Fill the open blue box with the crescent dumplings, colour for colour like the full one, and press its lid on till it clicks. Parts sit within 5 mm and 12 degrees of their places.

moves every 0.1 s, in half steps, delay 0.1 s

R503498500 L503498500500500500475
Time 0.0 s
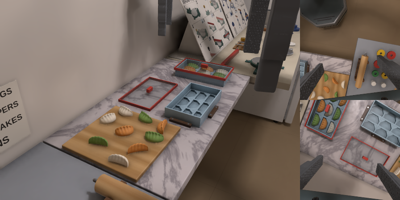C529 R514565484500600500481500402128e586507528 L541539344500600500481500402128e563487264

R506498505 L499506506
R511498514 L492516513500502500471
R522498533 L479540533
R533498555 L465566553500504500475
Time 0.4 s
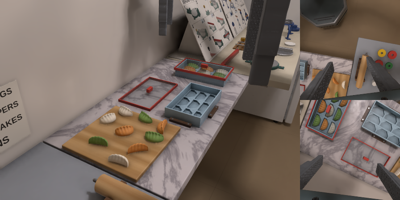C529 R515565486500600500481500402128e587507529 L540541346500600500481500402079e562487264

R542498571 L454586569500504500500e440526560
R547498577 L449594575500506500476e437530566
R548498579 L447594576501506502500
R549498576 L449594575501506502500
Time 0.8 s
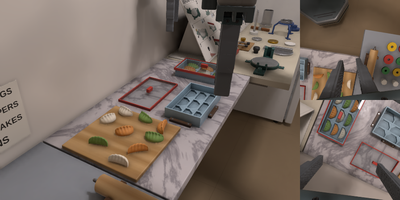C529 R522565498500600500482500402128e596509536 L532556358501600499478500402030e553491274

R549498576 L449594575501506502500
R547498574 L449596575501506502500
R540498565 L447596576501506502500e449548580
R530498547 L447596574501506502500e455546580
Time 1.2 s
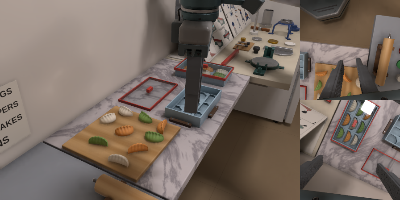C529 R530565512500600500481500402128e607510543 L522574371501600499475500403030e542499287

R519498526 L447594574502506503500e459550583
R510498510 L447594574502506503500
L446596575
L446594575501506502500
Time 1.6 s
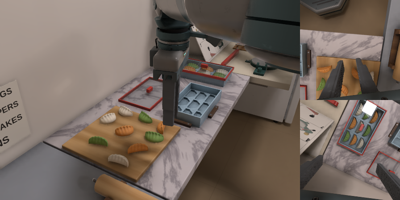C529 R533565517500600500481500402128e612511546 L513591385501600500471500404030e535508302

L455582563
L466558545
L481532524502502503500
L492512509
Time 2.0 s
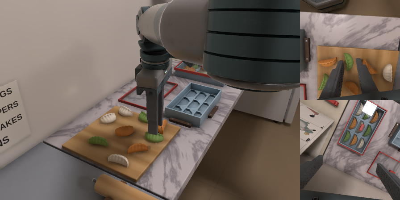C529 R533565517500600500481500402128e612511546 L505605396501600500469500405030e530518316

L498502501
hold
hold
L502498499500500500500
hold
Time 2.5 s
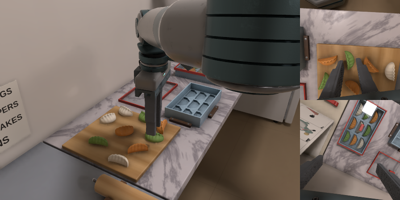C529 R533565517500600500481500402128e612511546 L504606397500600500468500405030e530519317

R502496496
R504494495
hold
hold
hold
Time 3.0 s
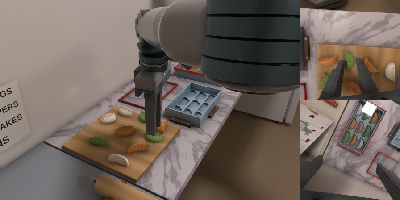C529 R533564517500600500481500402128e612511546 L504606397500600500468500405030e530519317

L500520497
L500540497500502500500
L500546497
L500534497
L500516497
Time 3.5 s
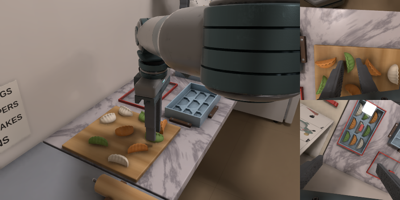C529 R533564517500600500481500402128e612511546 L504611397501600500468500405030e530522318

L503506498
hold
L503500498500500500497
L502498499500500500496
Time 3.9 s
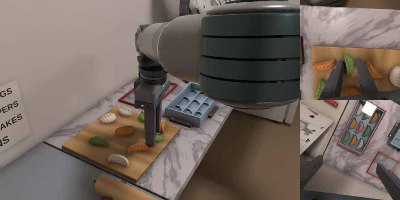C529 R533564517500600500481500402128e612511546 L504614397500600500468500405030e530524318

hold
L502498499500500500497
hold
L503498498501500502497
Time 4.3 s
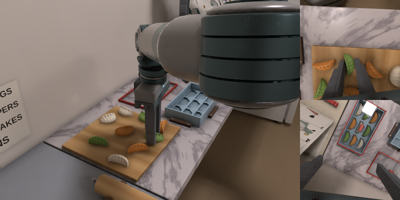C529 R533564517500600500481500402128e612511546 L504614397500600500468500405023e530524318

hold
hold
L500498497500500500500
hold
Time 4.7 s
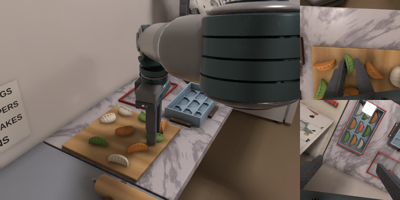C529 R533564517500600500481500402128e612511546 L504614397500600500468500405021e530524318

hold
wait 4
L502496496
hold
hold
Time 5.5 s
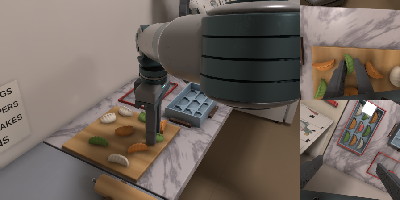C529 R533564517500600500481500402128e612511546 L504614397500600500468500405021e530524318

hold
L503486500
L503472500
L503452500
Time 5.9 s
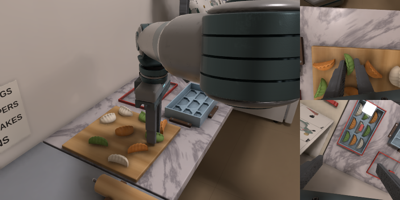C529 R533564517500600500481500402128e612511546 L504612396500600500468500405021e530523318

L503442500500498500500e501466504
L509450508500490500500e500470513
L523470521497476500500e497480527
L543484545496456501500e496488548
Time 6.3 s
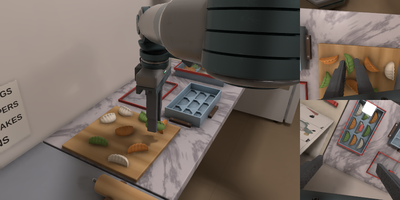C529 R533564517500600500481500402128e612511546 L505604398500600500471500404021e530518317

L562486564493440500500e495484571
L575488579493428500500e497482587
L579488583492424499500
L582494584493424498500
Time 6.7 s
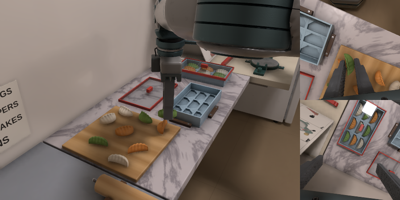C529 R533564517500600500481500402128e612511546 L516602409500600496508496400021e529514328

L581498582493424498500
L581502582493424498500
L581504582495424496500
L582508584495424494500
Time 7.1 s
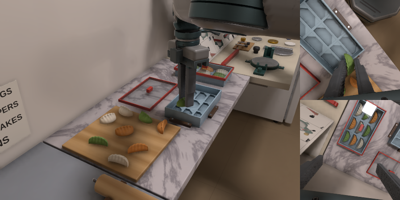C529 R533564517500600500481500402128e612511546 L530602424505600492552491415021e530513345

L578510582495426494500
L563510565496440495500
L545508544499456498500
L524504522500474500500
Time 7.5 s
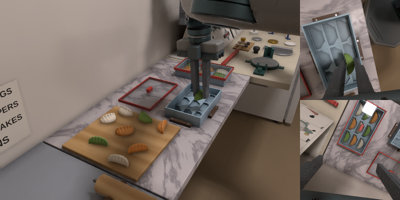C529 R533564517500600500481500402128e612511546 L543604438511599492582486444021e533515360

hold
hold
hold
hold
L502518496502502499500
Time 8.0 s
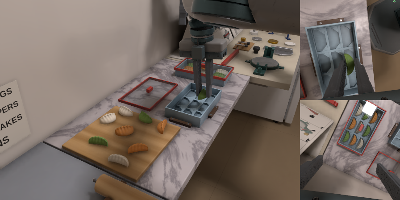C529 R533564517500600500481500402128e612511546 L544604440512599493586486451021e533516362

L501536494
L502544493
L504538495
L505526496
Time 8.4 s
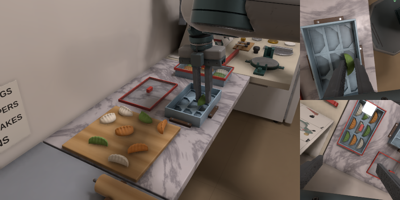C529 R533564517500600500481500402128e612511546 L544610440513599493585486450021e533519362

L505518496500500500503
L502508499
L497502500
hold
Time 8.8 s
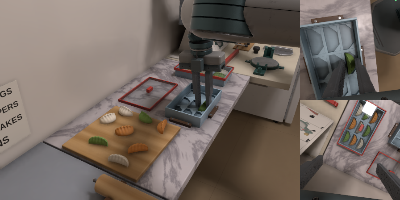C529 R533564517500600500481500402128e612511546 L545614440513599493585486450024e533522362

hold
L502498499
hold
hold
hold
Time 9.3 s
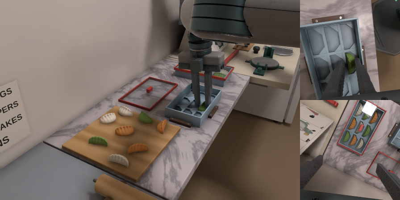C529 R533564517500600500481500402128e612511546 L544614440513599493585486450024e533522363

hold
L499486498e501490502
L496472501e502480503
Re496496498 L492454503
L490444503500498500506
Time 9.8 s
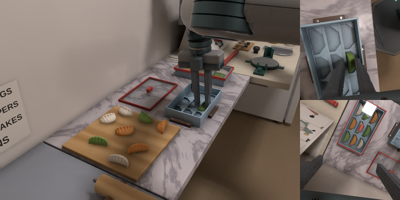C529 R533564517500600500481500402128e612511546 L544612440512599493585486450024e533520363

L482452493501490502500
L475472476501478502500
L456486448502460503500
L434488424502444503500
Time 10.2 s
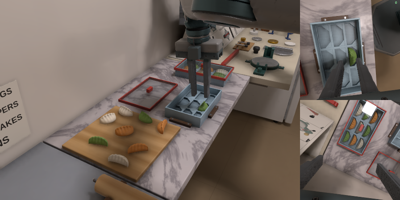C529 R533564517500600500481500402128e612510546 L541604439512599494588486455030e533515361

L421490409502434506500
L417492405501430504500
L417494405499430506500
L417494405499430506500
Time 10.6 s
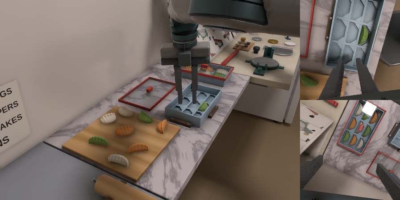C529 R533564517500600500481500402128e612510546 L528603425511599500599489490030e530512344

L417496405498432507500
L416498403498432507500
L416502403498432507500
L416504403498430507500e507494435
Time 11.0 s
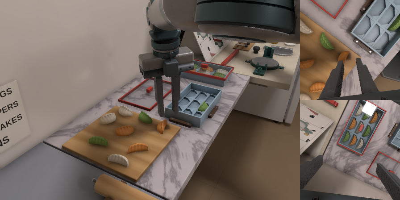C529 R533564517500600500481500402128e612511546 L513602409507600503594493533030e530510328

L416504403496430505500e508492444
L417504402496430505500
L417506402495432504500
L420510405495434504500
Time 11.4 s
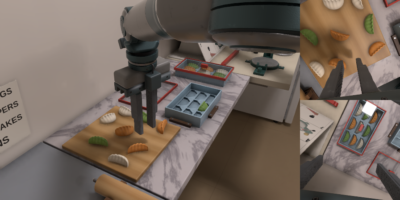C529 R533564517500600500481500402128e612511546 L497603391502600503572496570030e531509316

L436510423495446504500
L458510447495460504500
L479504471497478502500
hold
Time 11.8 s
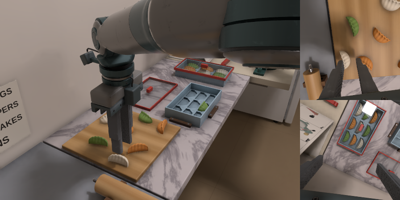C529 R533564517500600500481500402128e612511546 L485605377500600501543499590030e532510311

hold
hold
L502520499501498502500
L504542499501496502500
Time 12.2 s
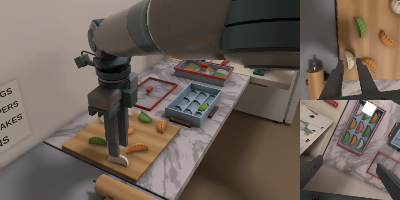C529 R533564517500600500481500402128e612511546 L484606376500600500539500592030e532511310

L504548499
L502536499
L500518497
hold
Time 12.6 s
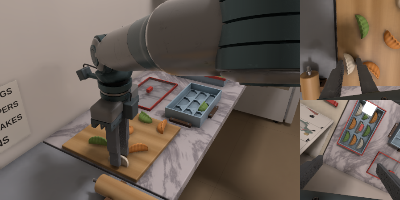C529 R533564517500600500481500402128e612511546 L484613376499600500538500593030e531515311

hold
L503498498500500500497
L502498499500500500496
hold
L502498499500500500497
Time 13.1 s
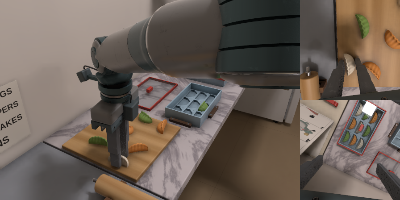C529 R533564517500600500481500402128e612511546 L484614376499600500538500593026e531515311

hold
L503498498500500500497
hold
hold
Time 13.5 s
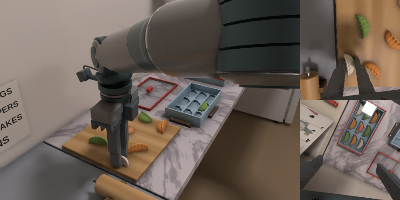C529 R533564517500600500481500402128e612511546 L484614376499600500538500593022e531515311

L502498499
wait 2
L502498499500500500497
L502498499500500500496
L502498499500500500508
hold
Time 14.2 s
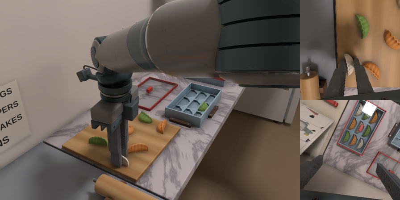C529 R533564517500600500481500402128e612511546 L484614376500600500538500593019e531515311

L503498498500500500508
hold
hold
L500498497
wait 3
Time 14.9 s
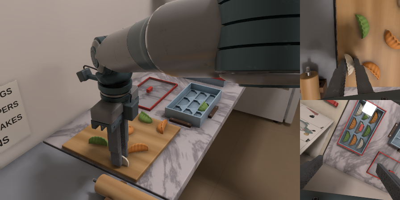C529 R533564517500600500481500402128e612511546 L484613376500600500538500593019e531515311

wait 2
L502496499503500500500
L502486499
L502470496
L502452496
L504442499
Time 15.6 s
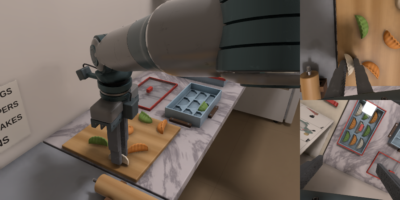C529 R533564517500600500481500402128e612511546 L484612376499600501538499593019e532514310

L512452509499510498500
L524470522500524497500
L549482546503548498500e497492520
L570486568505566496500e496492528
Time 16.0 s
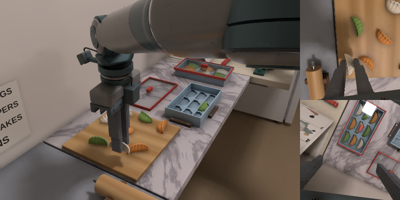C529 R533564517500600500481500402128e612511546 L486604378500600501543499590019e532510310

L584488580505576496500
L589490583505580494500
L589494583505580494500
L591496582504580492500
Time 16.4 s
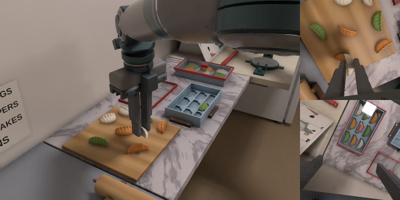C529 R533564517500600500481500402128e612511546 L499602391503600503577496564019e531508315

L591498582504580492500
L591500582502580493500
L588502582502580493500
L589506581501580492500e497514590
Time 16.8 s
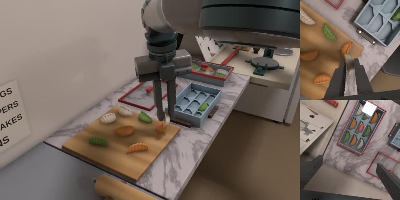C529 R533564517500600500481500402128e612511546 L515601406509600502598491519019e530510325

L589508581500580493500
L586510576500576493500
L570510560499564496500
L547508540499546496500
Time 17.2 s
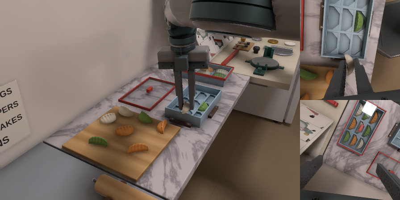C529 R533564517500600500481500402128e612511546 L530603421512599496594487470019e530512341

L524504519500526497500
hold
hold
hold
